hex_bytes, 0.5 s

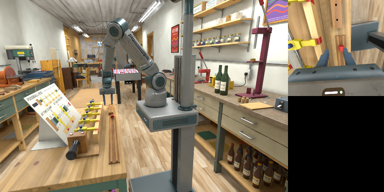R -277 348 1164, -1 100 0, 98 1 19, 41. Base. Camera 457, -1 25 97, 100 3 0

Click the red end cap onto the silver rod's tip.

6AB8FBA147F2809800A0C800800800
